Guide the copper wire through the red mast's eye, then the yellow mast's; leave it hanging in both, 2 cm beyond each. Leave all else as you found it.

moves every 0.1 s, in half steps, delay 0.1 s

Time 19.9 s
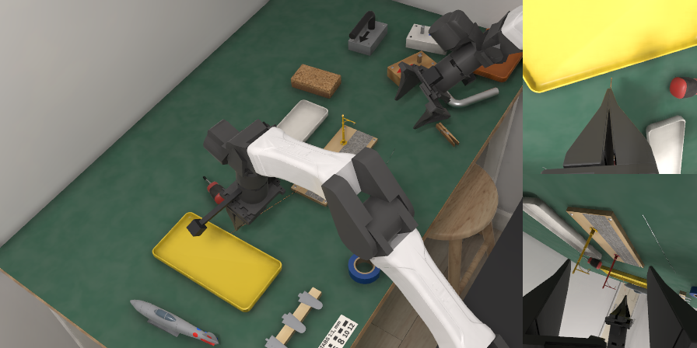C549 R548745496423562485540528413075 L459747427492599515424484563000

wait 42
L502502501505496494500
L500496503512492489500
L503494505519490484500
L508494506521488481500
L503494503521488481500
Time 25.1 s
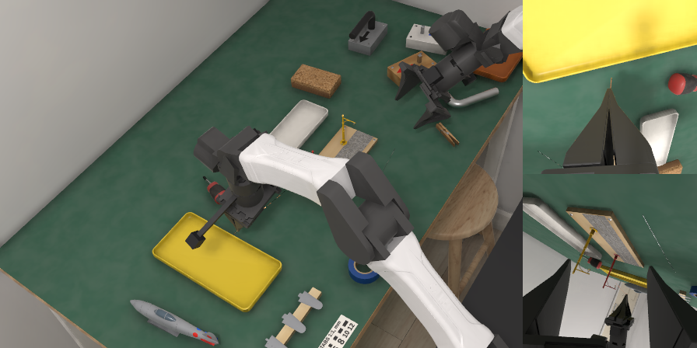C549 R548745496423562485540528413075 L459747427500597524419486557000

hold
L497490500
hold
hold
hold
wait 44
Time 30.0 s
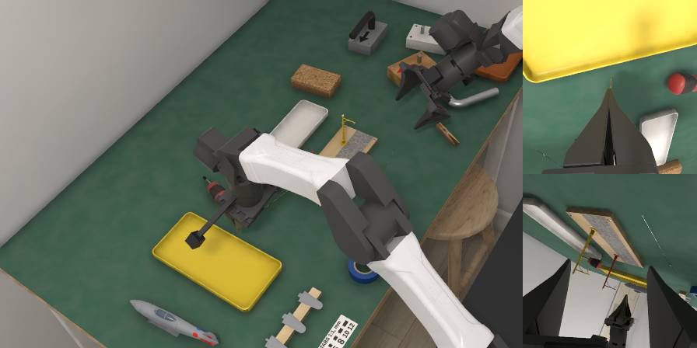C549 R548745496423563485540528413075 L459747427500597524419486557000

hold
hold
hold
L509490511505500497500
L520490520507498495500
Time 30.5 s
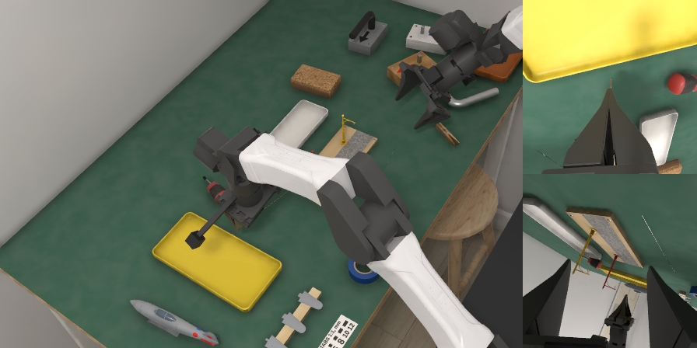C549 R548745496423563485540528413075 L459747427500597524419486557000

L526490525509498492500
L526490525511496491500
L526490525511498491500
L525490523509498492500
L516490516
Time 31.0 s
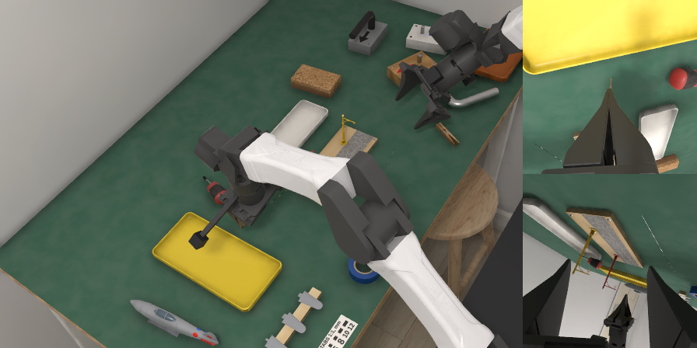C549 R548745496423563485540528413075 L462747430504596527418487555000

L507490511504500498500
L502490507
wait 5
L502488507504504501500
L501488508504506501500
L501490508
L500490506504502501500
L500490506
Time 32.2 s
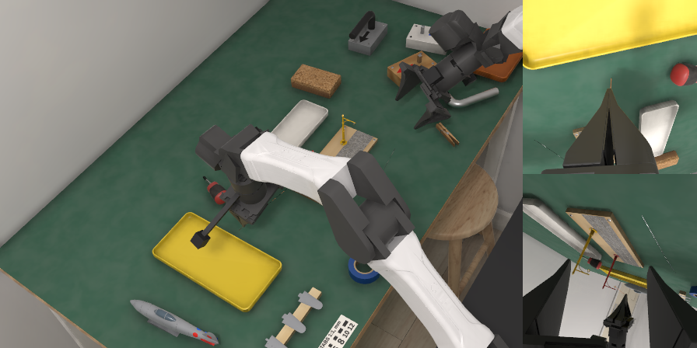C549 R548745496424563485540528413075 L462747430504596528418488556000

hold
hold
L502490507504500498500
L504490508504498498500
L503490505
L502490504503498500500
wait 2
L505492510502502501500
L511492515502504501500
L514492520502506501500
L519490524
L518490523502506501500
hold
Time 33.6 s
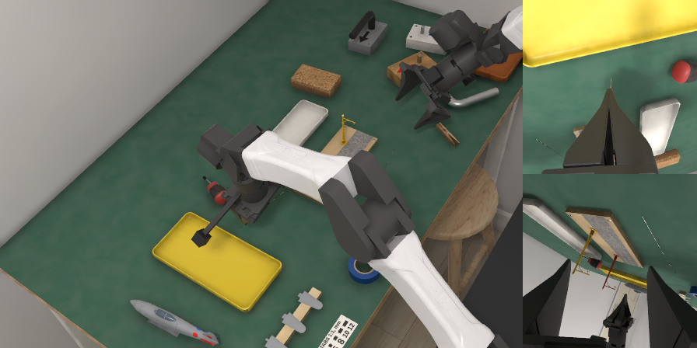C549 R548745496424563485540528413075 L464747432505596528419488557000

hold
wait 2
L503490505503498500500
L505488507504496498500
L503488505
L503488505503498500500
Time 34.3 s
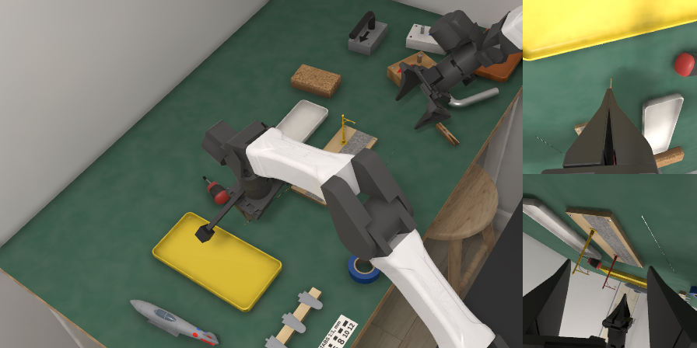C549 R548745496424563485540528413075 L465747433505596528419488558000

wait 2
L506488508502502501500
L510488513502504501500
L516488519
L520488522502506501500
hold
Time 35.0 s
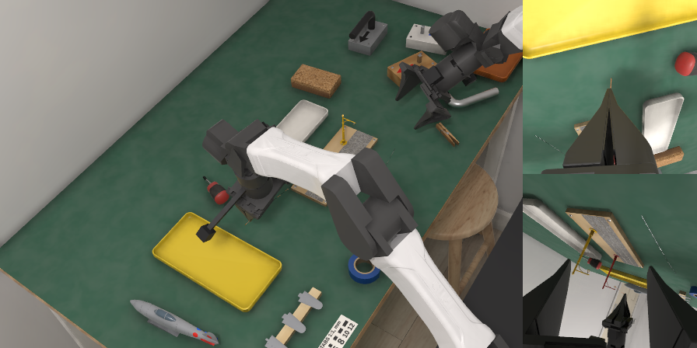C549 R548745496424563485540528413075 L466747434506596528420488558000

L511490515
hold
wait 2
L502488510500496503500
L507488514502490504500
L519488521499486504500
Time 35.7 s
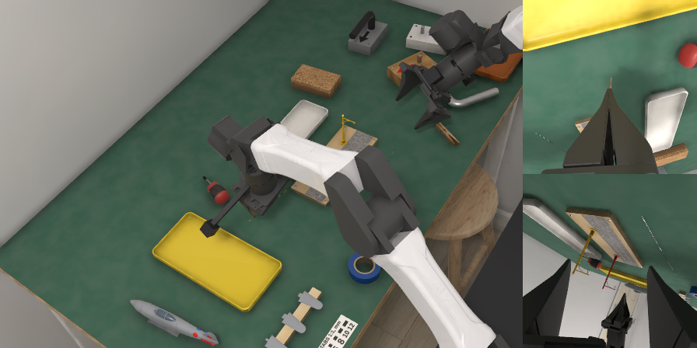C549 R548745496424563485540528413075 L467747435506596528420488559000

L530488530497484503500
L541488538499484502500
L552488541499484502500
L555490544499482502500
L558490543499478502500
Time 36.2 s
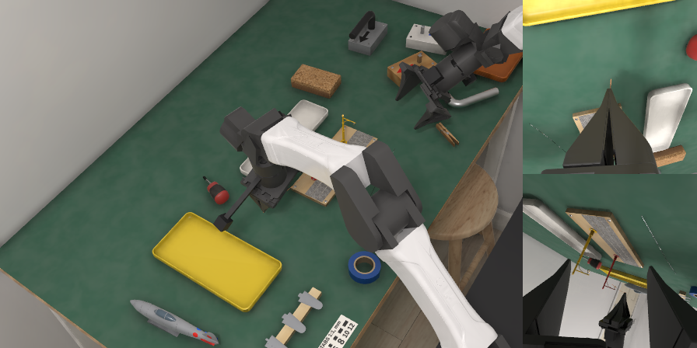C549 R548746496424563485540528413075 L474747440505596526416490554000

L557492541500474500500
L553490537500472500500
L547492532500472497500
L539492525500476497500
L529492519501484498500
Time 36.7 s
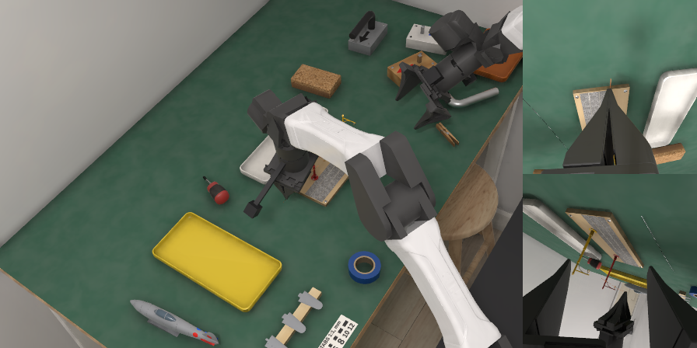C549 R548746496424563485540528413075 L484747446504597525411492546000

L517492514500494500500
L507492511502498501500
hold
hold
R487510494493484502500
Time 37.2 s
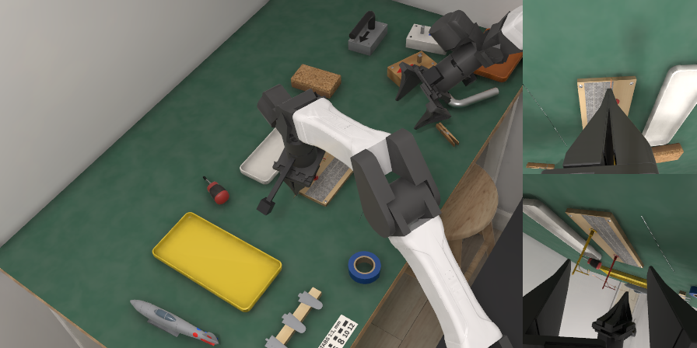C549 R548746496424563485540528413075 L488747448505597525409494541000

R471508494490468505500
R454504495489454509500
R442494501488446514500
R439490504490444515500
R445494503490448515500
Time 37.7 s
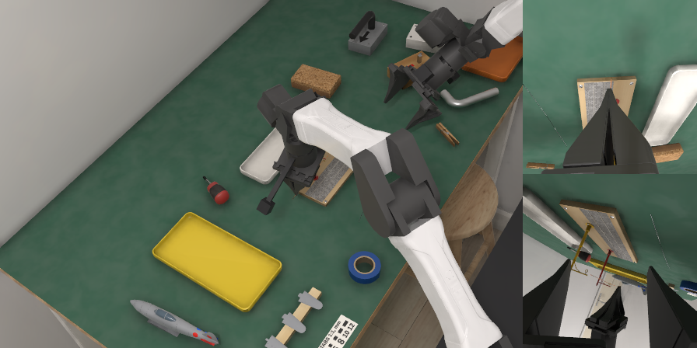C549 R540746498426558468555527421075 L488747448505597525409494541000

R460504501489458509500
R474510499490468505500
R483510501495480503500
R484504507497488503500
R488500508
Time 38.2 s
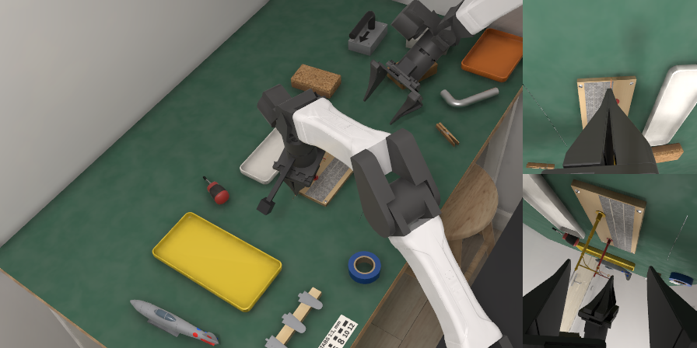C549 R533745500429554454566528431075 L488747448505597525409494541000

R491500508
hold
hold
L494484513504498508500
L490476521505496512500
L493476523504494514500
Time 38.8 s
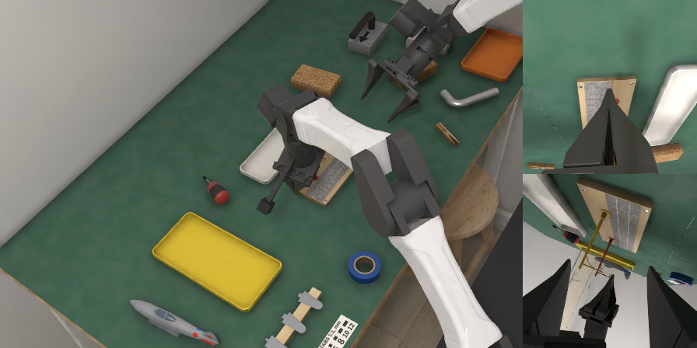C549 R532745501429554454567529432075 L488747448505597525409494541000

L498478524504496514500
L502482523504498511500
L504486517503500505500
hold
hold
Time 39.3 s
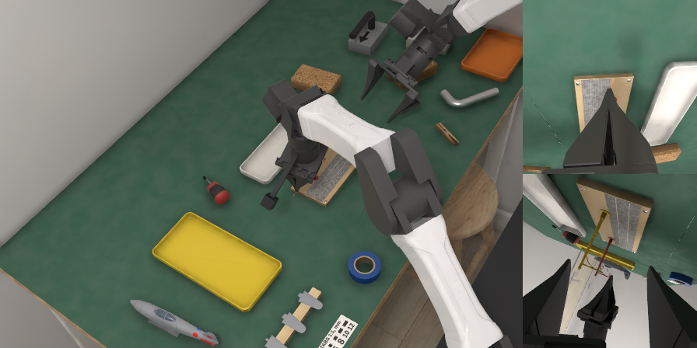C549 R532745501429554454567529432075 L489746449501597525409491540000

hold
L503488505503506500500
L510488503504510495500
L512488505504514495500
L510490506504514495500
L506490505
L502490504503506500500
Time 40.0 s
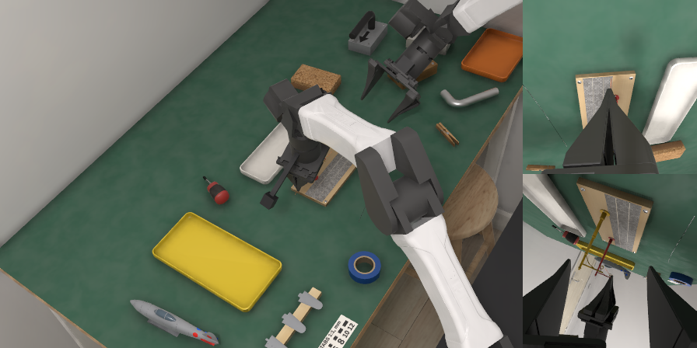C549 R532745501429554454567529432075 L489746449503597525411492544000

L500488503503502500500
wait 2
L505494504503498497500
L507498504504494495500
L509498505505492494500
L509496505505490494500
L505496504503494497500
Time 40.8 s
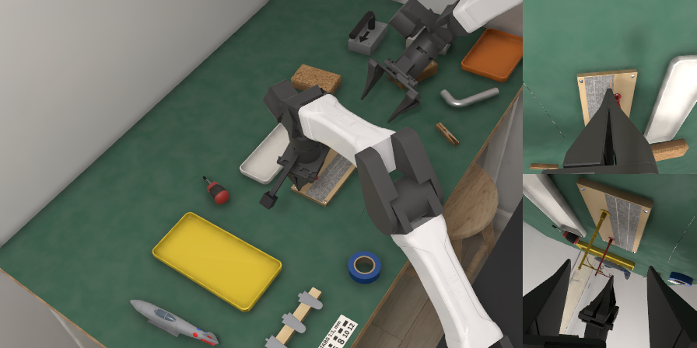C549 R532745501429554454567529432075 L490746449504597526410492543000

L504496501
L503496500
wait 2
L501494496500496500500
L501492493497494500500
hold
L501492493497494500500
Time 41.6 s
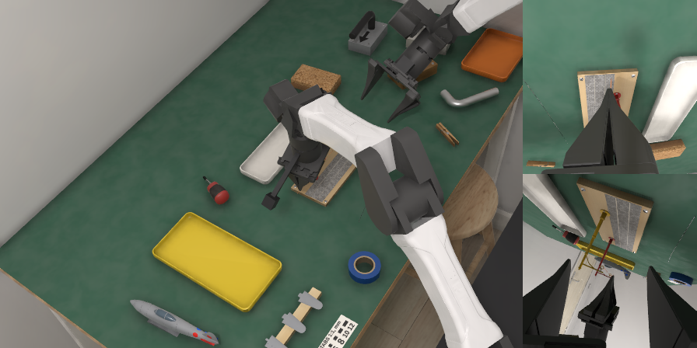C549 R532745501429554454567529432075 L490746449504597526409493541000

L500492494
L500492497500498500500
L498492499
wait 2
L498490506502502504500
L497490513504506508500
L497490513
L498490512
L499490510503504505500
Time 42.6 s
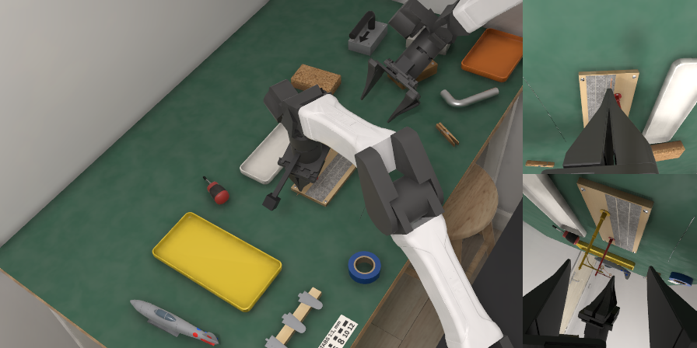C549 R532745501429554454567529432075 L490746449504597525409493541000

L502490507503502503500
hold
hold
L502492501502502501500
L504492498500500500500
hold
hold
L503490500
L502492501
hold
hold
L501492498
L503492497
L500492497
hold
hold
L500492500
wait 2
L502492501501496498500
L502492501501492498500
L503492500501490498500
L503490500501490498500
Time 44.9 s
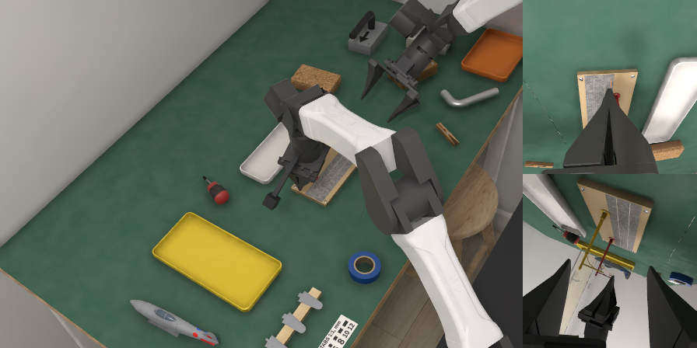C549 R532745501429554454567529432075 L490746449504597526408493540000

hold
L502490501503496500500
hold
L500490503502500501500
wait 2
L506490508502506501500
L511490512503512503500
L514490514502514504500
L516490516502516504500
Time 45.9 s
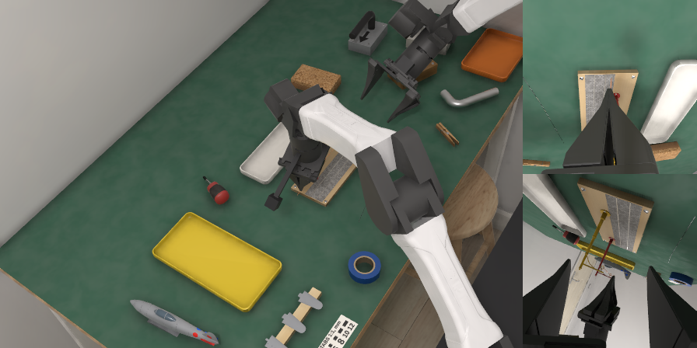C549 R532745501429554454567529432075 L490746450504597526408493539000

L514490512503512503500
L508490509502506501500
hold
L502490504
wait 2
L501488514504500508500
L501486527506496515500
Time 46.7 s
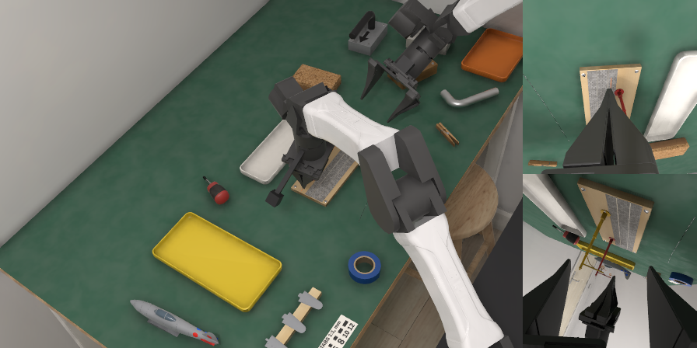C549 R532745501429554454567529432075 L492746451504597526410492543000

L509484539507496519500
L518484550509494521500
L526486550510492519500
L528488544508492515500
L521490531507494511500
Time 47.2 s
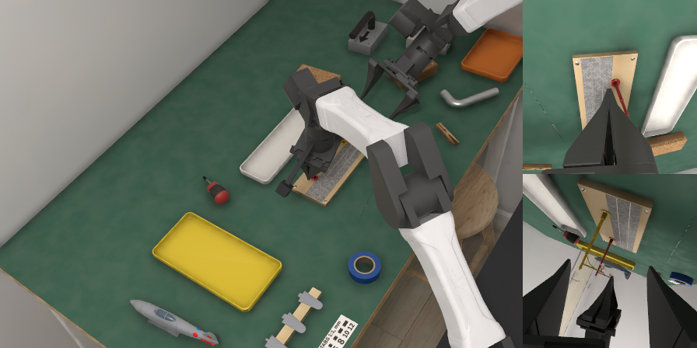C549 R532745501429554454567529432075 L496746457496596528410484541000

L514492517503498505500
L508492506
L503494503502500501500
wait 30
L502492501502500501524
hold
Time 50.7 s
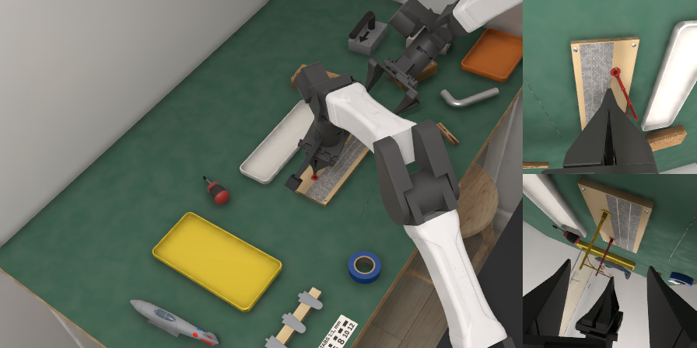C549 R532745501429554454567529432075 L498745459494596529411482541000

hold
hold
R500506500 L502492501502500501507
R510490506499498502500 L504470485498500499500
R525472513500496503500 L510442467497502497514
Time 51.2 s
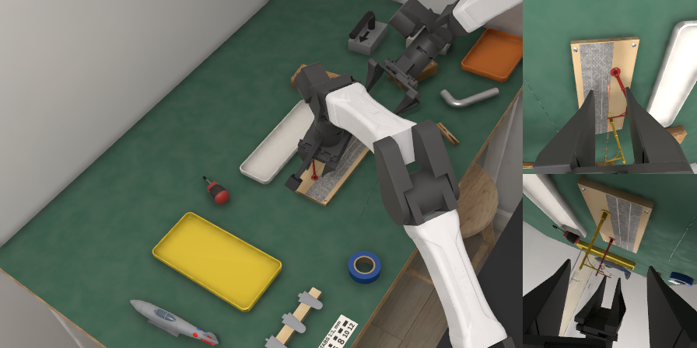C549 R532745501429554454567529432075 L498745459494596529411482541031

R537462521 L514418449495502496500
R542456528 L515394442498502496518
R534456528 L513388441
R523464525502498507500 L509398440503502500512
R511474515 L504424446
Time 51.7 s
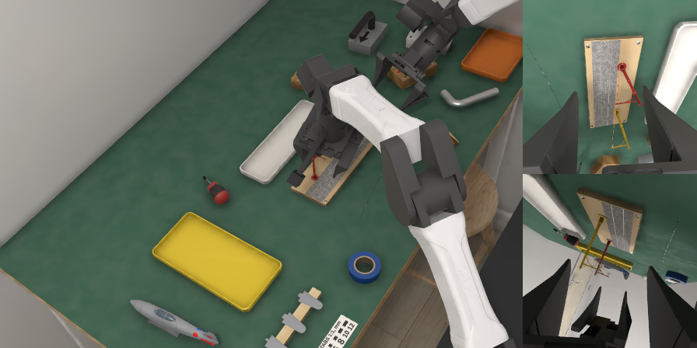C549 R539743505430555454567528431075 L499734453495596528411483541073

R504478508 L501450456500500500500
L499470470
hold
hold
L500484487
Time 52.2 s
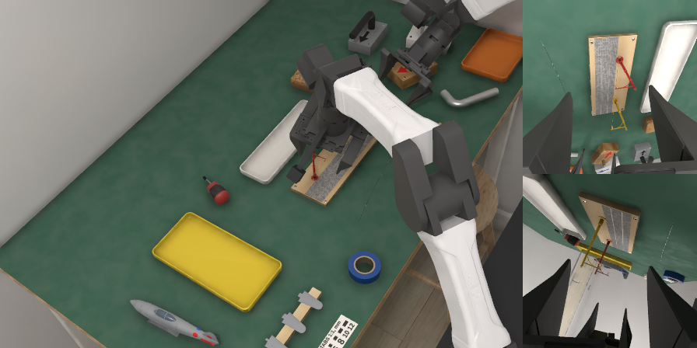C549 R540743507430555454567528431075 L499727448495596529410483541075

hold
hold
hold
hold
hold
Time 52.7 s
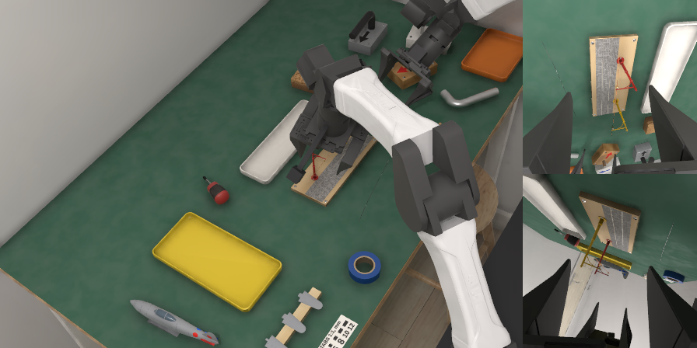C549 R540743507430555454567528431075 L499727448495596528410483541075

hold
hold
hold
hold
hold
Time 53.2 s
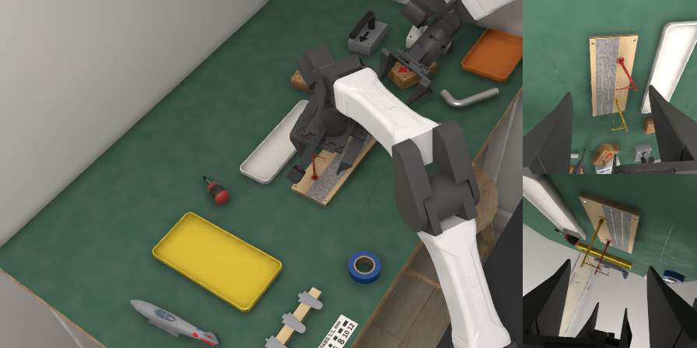C549 R540743507430555454567528431075 L499727448495596528410483541075

done
